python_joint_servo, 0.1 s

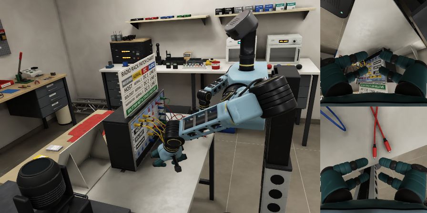R joints 22 77 -57 135 57 -76 172, 291 -261 870, 0 0 -100, -41 -91 0, 19, tips 19 -17 109, 19 17 109, -19 17 109, -19 -18 109. L joints 44 130 -66 134 -43 42 22, 315 363 1045, 34 -43 -84, 79 61 1, 21, tips 19 18 109, 19 -19 109, -19 -19 109, -19 19 109. Torso joints 761. Base. Camera 15 1094 1607, 36 -85 -38, -93 -36 -8
right.servo_j([0.393, 1.343, -0.993, 2.363, 0.993, -1.332, 3.005])
right.gripper.move(0.019)
right.move_thumb(0.019, -0.017, 0.109)
right.move_index(0.019, 0.017, 0.109)
right.move_middle(-0.019, 0.017, 0.109)
right.move_ring(-0.019, -0.018, 0.109)
left.servo_j([0.771, 2.276, -1.153, 2.340, -0.752, 0.735, 0.389])
left.gripper.move(0.021)
left.move_thumb(0.019, 0.018, 0.109)
left.move_index(0.019, -0.019, 0.109)
left.move_middle(-0.019, -0.019, 0.109)
left.move_ring(-0.019, 0.019, 0.109)
torso.move(0.761)
base.move(0.000, 0.000, 0.000)

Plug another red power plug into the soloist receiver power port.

right.servo_j([0.376, 1.303, -1.015, 2.301, 0.937, -1.309, 2.989])
right.gripper.move(0.018)
left.servo_j([0.771, 2.275, -1.152, 2.340, -0.752, 0.735, 0.390])
left.gripper.move(0.020)
left.move_middle(-0.019, -0.018, 0.109)
